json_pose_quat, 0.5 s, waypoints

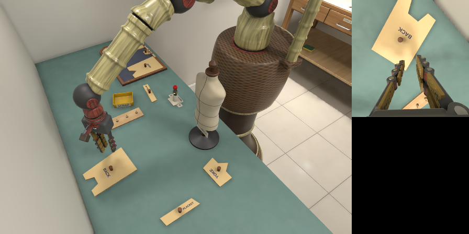R 800 128 76, 0 0 -100, 75 -66 0, 30. Base. Camera 790 725 852, -29 -59 -75, -89 45 -1
{"arm": {"position": [0.800, 0.128, 0.076], "rotation": [0.001, 0.912, 0.410, -0.003], "gripper": 0.030}, "base": [0.000, 0.000, 0.000]}

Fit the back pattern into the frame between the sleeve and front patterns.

{"arm": {"position": [0.820, 0.190, 0.067], "rotation": [-0.002, 0.912, 0.410, 0.001]}, "base": [0.000, 0.001, 0.000]}
